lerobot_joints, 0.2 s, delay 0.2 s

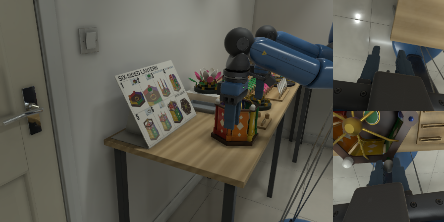R joints -42 0 110 0 -110 34, 342 16 184, 0 0 -100, 13 -99 0, 17. L joints 31 -8 119 0 -112 -31, 337 370 191, 1 0 -100, 0 -100 0, 31. Torso joints 832. Base. Camera 126 1092 489, 48 -81 -34, -86 -51 0
{"right_j1.pos": -41.6, "right_j2.pos": 0.2, "right_j3.pos": 109.9, "right_j4.pos": -0.2, "right_j5.pos": -110.2, "right_j6.pos": 34.2, "right_grip.pos": 18, "left_j1.pos": 31.0, "left_j2.pos": -7.5, "left_j3.pos": 119.4, "left_j4.pos": 0.1, "left_j5.pos": -111.5, "left_j6.pos": -31.2, "left_grip.pos": 33, "t1.pos": 831.8, "forward.pos": 0.0, "left.pos": 0.0, "turn_left.pos": 0.0}

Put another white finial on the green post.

{"right_j1.pos": -41.9, "right_j2.pos": 0.4, "right_j3.pos": 109.4, "right_j4.pos": -0.2, "right_j5.pos": -109.8, "right_j6.pos": 34.4, "right_grip.pos": 0, "left_j1.pos": 31.1, "left_j2.pos": -7.5, "left_j3.pos": 119.3, "left_j4.pos": 0.1, "left_j5.pos": -111.5, "left_j6.pos": -31.3, "left_grip.pos": 33, "t1.pos": 831.8, "forward.pos": 0.0, "left.pos": -0.1, "turn_left.pos": 0.0}
